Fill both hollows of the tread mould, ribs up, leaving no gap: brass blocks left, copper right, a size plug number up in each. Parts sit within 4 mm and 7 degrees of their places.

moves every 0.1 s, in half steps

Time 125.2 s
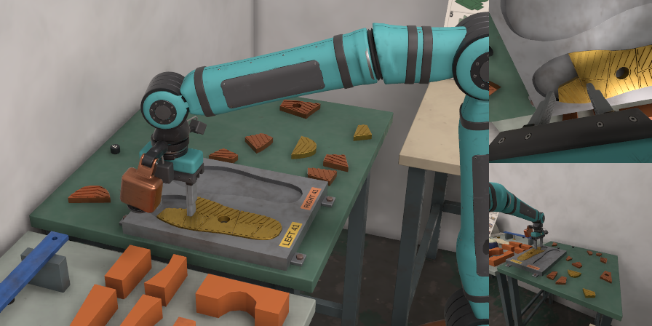C532 R471720575500600500594500466060

R525472519
R547472542500498500500
R570476562500494500485
R596478585500492500500
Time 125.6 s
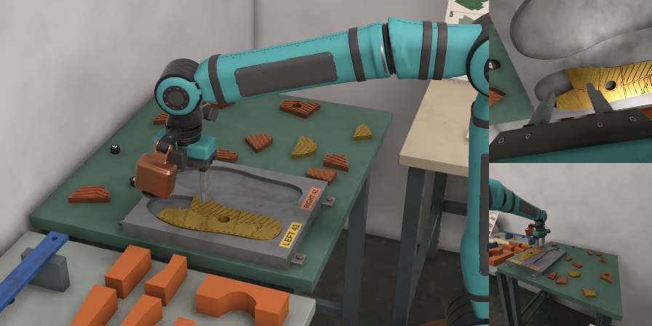C532 R478716582500600500595500468050

R613482601500492500500
R625484612500492500500
R628488615502490499500
R628490615502490499500
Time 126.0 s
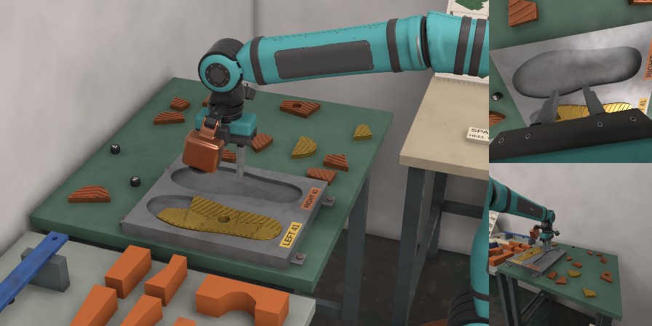C532 R498714600499600499596500473045

R630494615502490499500
R631496616502490499500
R631496616502490499500
R631498616502490499500
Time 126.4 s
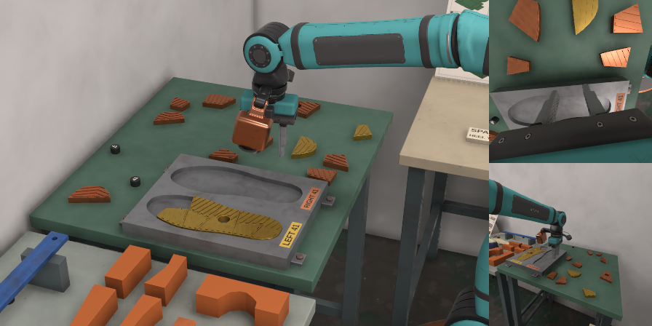C532 R518713618499600499598501479045

R631500616501492497500
R631502616501492497500
R629502617503492497500
R629504617504490499500
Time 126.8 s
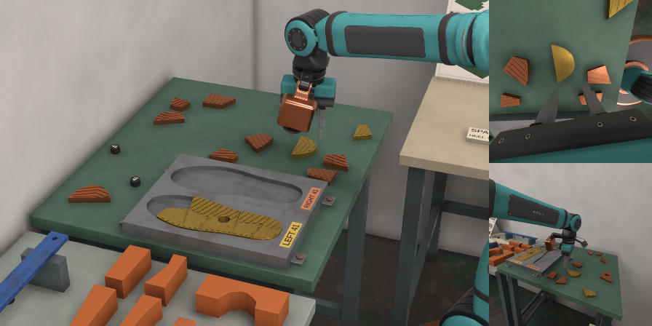C532 R539714638499600499599501484045

R630506615504490499500
R631508616501490497500
R627510613501490497500
R616512604501492497500
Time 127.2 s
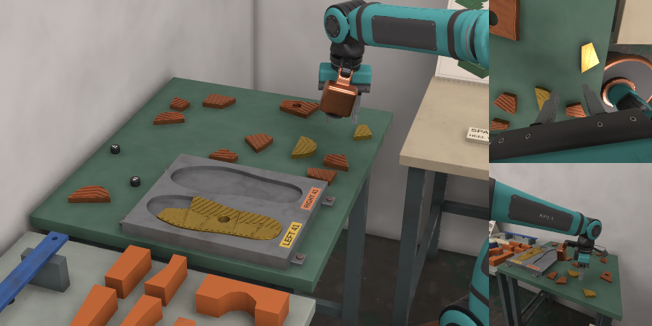C532 R560716656499600499599501490045

R598516587503494497500
R569524560503496497500
R541532538
R520532517
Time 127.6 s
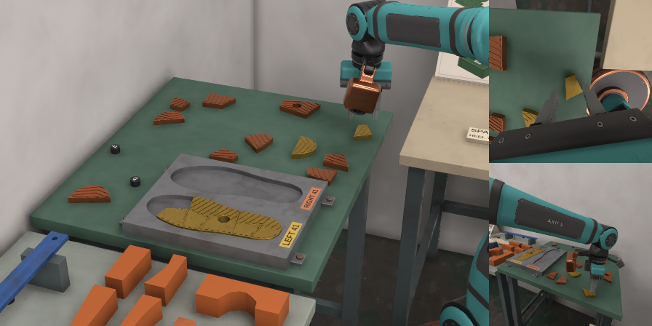C532 R571720666500600499600500492045

R508526506
hold
R501506497
hold
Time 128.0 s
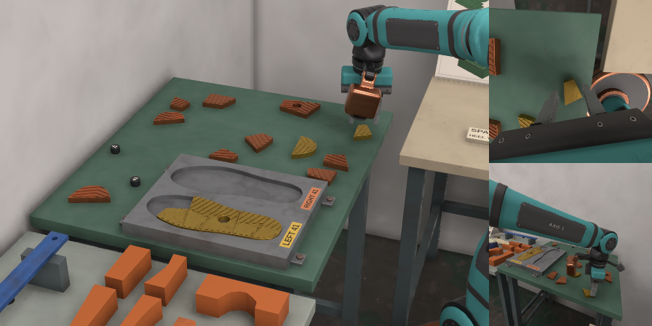C532 R571723667500600500600500492045

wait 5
R499498496
hold
hold
R501498497
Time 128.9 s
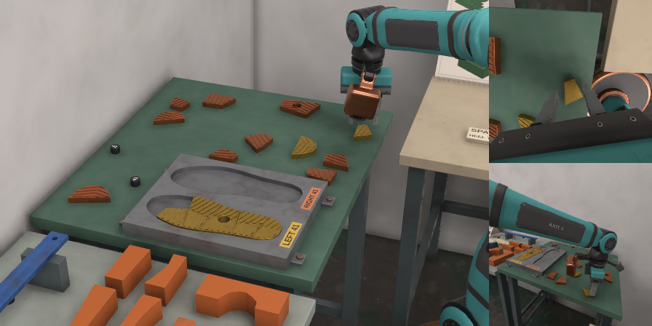C532 R571723666500600500600500492045

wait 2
R501510497
R501520497
R501526497
R502522499
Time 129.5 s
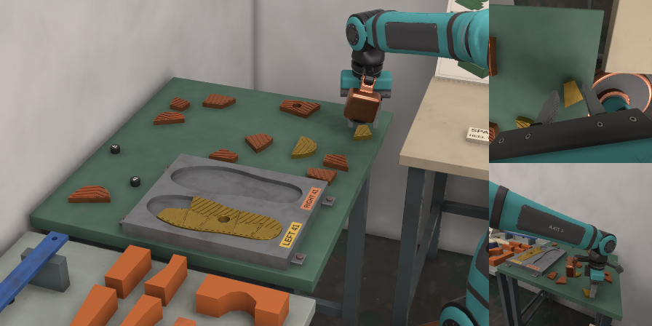C532 R571726666500600500600500492045

R501514497
R501506497501498502460
R501500497501498502460
R502498499500500500460
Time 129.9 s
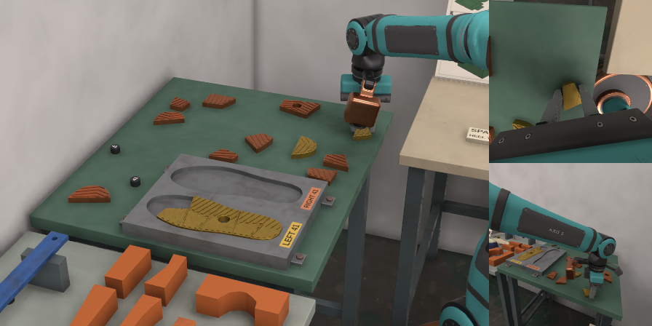C532 R571728666500600500600500493032

R502498499500500500490
R499496498500500500490
R494484494500500500490
R485470486500502500500
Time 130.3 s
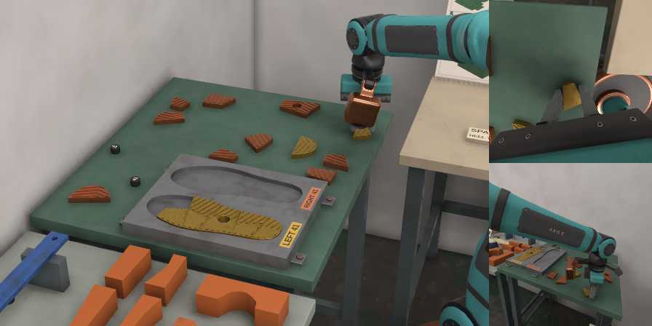C532 R571727666500600500600500493032

R465456469500504500500
R442452449500504500500
R414452426500506500500
R393456412500508500500
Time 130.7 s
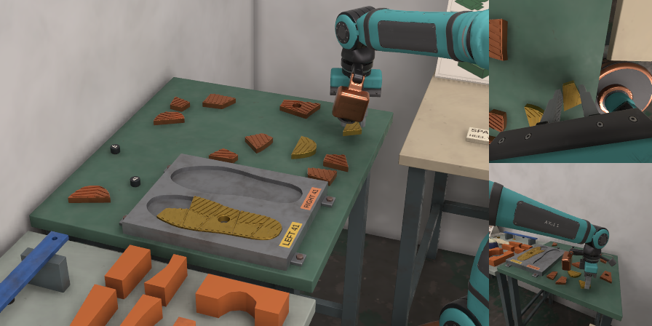C532 R563721660500600500600500490032

R381462401499510503500
R376468398499510503500
R375474394499510503500
R373476395499508503500
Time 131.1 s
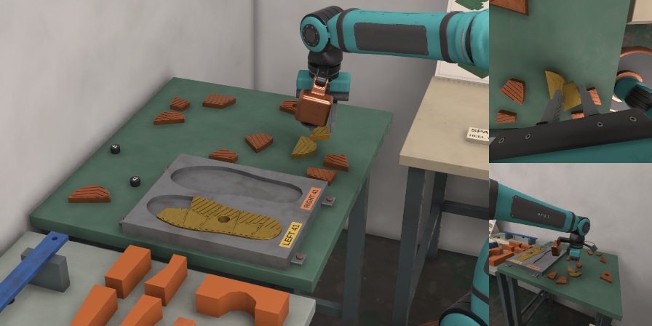C532 R543715644501600501599500484032

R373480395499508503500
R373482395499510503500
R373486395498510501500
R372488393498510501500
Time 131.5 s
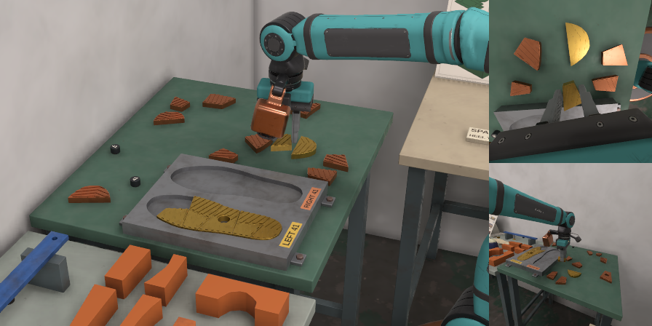C532 R525713629500600501598500480032

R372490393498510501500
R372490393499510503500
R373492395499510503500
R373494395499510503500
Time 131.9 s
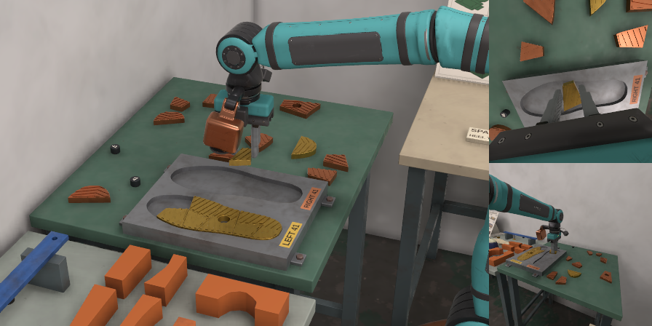C532 R504711612501600501597500474032

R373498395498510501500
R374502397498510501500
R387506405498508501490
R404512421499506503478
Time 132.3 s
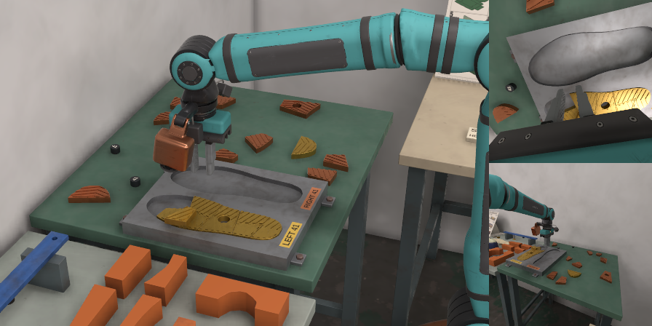C532 R481711593501600501595499468019

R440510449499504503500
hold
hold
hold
